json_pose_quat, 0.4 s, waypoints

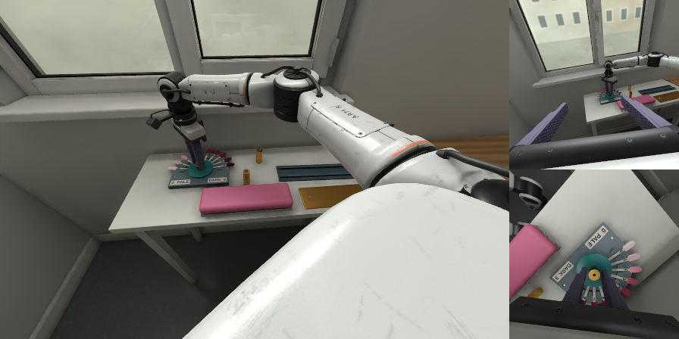R 608 -184 54, 0 0 -100, 100 3 0, 35. L 327 237 367, 70 -64 -33, -67 -74 2, 128. Base. Head -40 45. Camera 133 -52 467, 55 -45 -71, -64 -77 0
{"right": {"position": [0.608, -0.184, 0.054], "rotation": [0.001, 0.696, 0.718, 0.002], "gripper": 0.035}, "left": {"position": [0.327, 0.237, 0.367], "rotation": [0.215, 0.762, -0.287, 0.540], "gripper": 0.128}, "base": [0.000, 0.000, 0.000], "head": [-0.691, 0.783]}

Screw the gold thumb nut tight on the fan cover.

{"right": {"position": [0.608, -0.184, 0.055], "rotation": [0.000, 0.357, 0.934, 0.003]}, "left": {"position": [0.328, 0.237, 0.367]}, "head": [-0.689, 0.782]}
